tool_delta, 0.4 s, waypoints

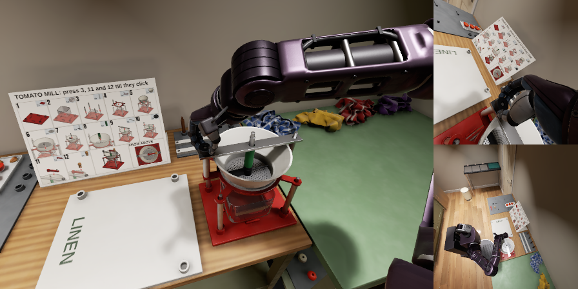R -23 274 306, 0 100 -1, -66 0 75, 17, tips 10 25 104, 23 54 104, 8 55 105, -8 36 47, -18 35 43. Base. Head -14 41. Camera 529, 0 66 75, 100 0 0

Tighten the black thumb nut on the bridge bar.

R502501499500500604484t511541474i494480491m497479489r500500500l500500500 B500500500
